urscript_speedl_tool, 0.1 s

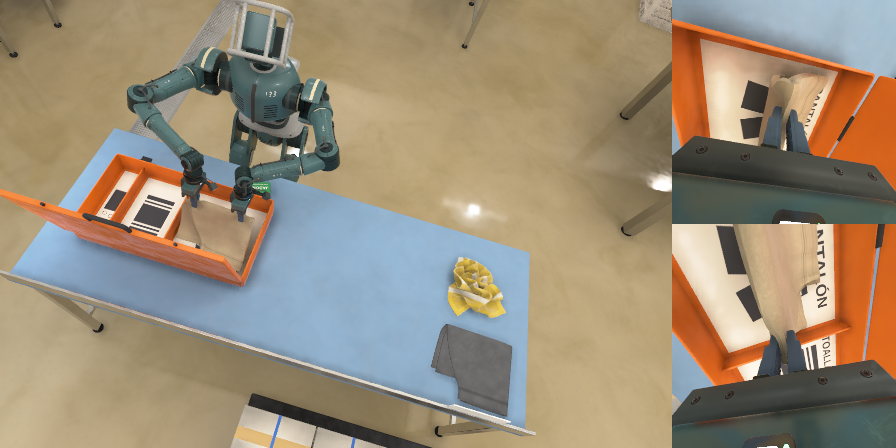R -346 1422 842, -6 97 -23, -25 -24 -94, 10. L -166 1422 792, -7 97 -23, -25 -24 -94, 8. Base. Camera 1599, 12 87 48, 99 -14 0

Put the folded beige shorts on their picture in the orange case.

speedl(in_tool([0.003, -0.081, 0.057, 0.06, 0.03, 0.01]), a=5) # right
rq_move(242) # right
speedl(in_tool([0.001, -0.071, 0.054, 0.15, -0.01, -0.01]), a=5) # left
rq_move(244) # left
set_base([0.000, 0.000, 0.00])
